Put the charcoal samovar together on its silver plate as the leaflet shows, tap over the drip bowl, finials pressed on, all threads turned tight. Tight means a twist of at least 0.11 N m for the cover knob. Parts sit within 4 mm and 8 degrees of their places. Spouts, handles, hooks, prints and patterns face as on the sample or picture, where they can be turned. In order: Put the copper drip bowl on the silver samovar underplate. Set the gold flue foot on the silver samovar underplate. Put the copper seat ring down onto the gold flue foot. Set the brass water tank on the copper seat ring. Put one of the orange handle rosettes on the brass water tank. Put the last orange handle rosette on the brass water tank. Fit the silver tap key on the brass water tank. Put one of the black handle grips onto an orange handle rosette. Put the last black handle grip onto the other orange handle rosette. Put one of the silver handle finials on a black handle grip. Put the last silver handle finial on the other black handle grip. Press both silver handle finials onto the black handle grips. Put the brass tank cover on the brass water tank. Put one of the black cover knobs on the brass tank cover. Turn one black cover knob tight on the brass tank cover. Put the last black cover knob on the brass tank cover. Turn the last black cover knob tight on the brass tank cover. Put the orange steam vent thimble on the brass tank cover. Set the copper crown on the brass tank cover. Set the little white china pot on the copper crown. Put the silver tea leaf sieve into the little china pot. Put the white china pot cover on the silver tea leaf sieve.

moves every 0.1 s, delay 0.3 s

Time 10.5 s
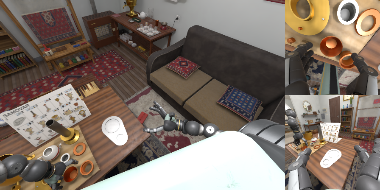C553 R510648323404509528528500596118t500431645i523602629m500567647r477602629e612616240 L393696262500600500552499586103t500561645i523440646m500440646r477440646e358571222 E481553

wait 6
R498502501 L499503501
R498503501 L498504501
hold
hold
L498508499t500497500i500501500m500501500r500501500
L497515499t500494500i500505500m500505500r500505500
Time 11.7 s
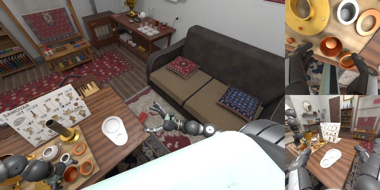C553 R509648323404509528528500596118t500431645i523602629m500567647r477602629e612616240 L393697262500600500552499586103t500561645i523440646m500440646r477440647e358571223 E481553

L496523498t500491500i500508500m500508500r500508500
L495528497t500489500i500510500m500510500r500510500
L497523498i500511500m500511500r500511500
L498515500t500494500i500512500m500512500r500512500
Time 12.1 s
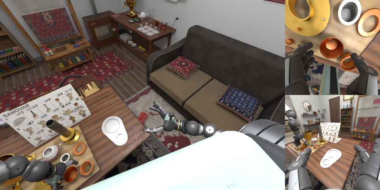C553 R509648323404509528528500596118t500431645i523602629m500567647r477602629e612616240 L393700262500600500552499586100t500559645i523442646m500442646r477442646e358572224 E481553

L499508500t500495500i500511500m500511500r500511500
L499504500t500494500i500505500m500505500r500505500
Lt500500501i500501500m500501500r500501500
Lt500498501i500502500m500503500r500502500
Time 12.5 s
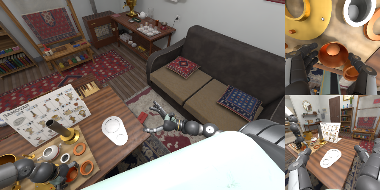C553 R509648323404509528528500596118t500431645i523602629m500567647r477602629e612616240 L392709261501600500552499586077t500550645i523454646m500454646r477454646e360577227 E481553

Lt500492500i500505500m500507500r500505500
Lt500485499i500508499m500510499r500508499
L499501500
L499496500t500483498i500508499m500515499r500510499
